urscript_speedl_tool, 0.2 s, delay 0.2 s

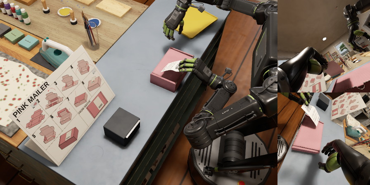R 183 961 1113, 14 98 12, -76 19 -63, 35, tips 15 22 124, 21 71 125, 4 72 125, -13 72 122, -27 75 109. L 191 933 878, -81 36 46, 31 93 -18, 0, tips 15 -41 124, 22 -51 126, 4 -53 125, -12 -47 121, -27 -49 110. Base. Camera 1955, -1 79 61, 100 1 0

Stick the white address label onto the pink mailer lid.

speedl(in_tool([0.000, -0.004, 0.000, -0.01, 0.01, 0.00]), a=5) # right
rq_move(162) # right
set_thumb([0.000, 0.000, 0.000]) # right
set_index([0.000, 0.000, 0.000]) # right
set_middle([0.000, 0.000, 0.000]) # right
set_ring([0.000, 0.000, 0.000]) # right
set_little([0.000, 0.000, 0.000]) # right
speedl(in_tool([0.157, -0.001, 0.015, 0.00, 0.00, 0.00]), a=5) # left
rq_move(255) # left
set_thumb([0.000, 0.000, 0.000]) # left
set_index([0.000, 0.000, 0.000]) # left
set_middle([0.000, 0.000, 0.000]) # left
set_ring([0.000, 0.000, 0.000]) # left
set_little([0.000, 0.000, 0.000]) # left
set_base([0.000, 0.000, 0.00])
